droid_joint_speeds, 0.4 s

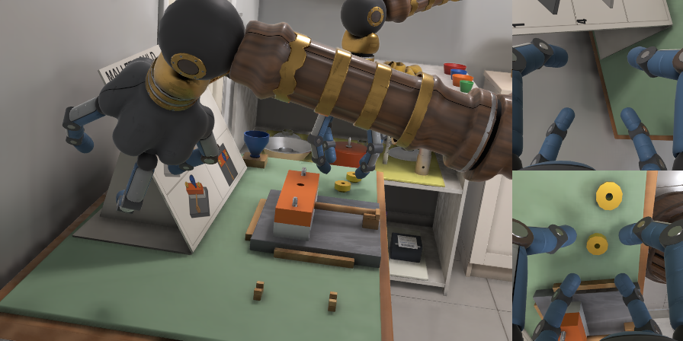R joints 55 58 -113 93 55 -72 -94, 595 -239 70, -1 0 -100, -82 57 1, 74, tips 0 -47 179, 47 0 179, 0 46 179, -47 0 179. L joints 26 8 -6 96 42 -77 13, 731 284 192, 59 -48 -66, -76 -60 -25, 99, tips 0 59 179, 59 0 179, 0 -59 179, -59 0 179. Torso joints 578. Camera 249 994 470, 38 -87 -32, -90 -42 8

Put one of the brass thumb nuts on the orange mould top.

[-0.01, -0.02, -0.01, -0.03, -0.01, 0.02, -0.01, 0.68, 0.000, 0.015, 0.000, -0.010, 0.000, 0.000, 0.000, -0.013, 0.000, 0.013, 0.000, 0.000, 0.00, 0.00, 0.00, 0.00, 0.00, 0.00, 0.00, 0.49, 0.000, 0.000, 0.000, 0.000, 0.000, 0.000, 0.000, 0.000, 0.000, 0.000, 0.000, 0.000, 0.000]
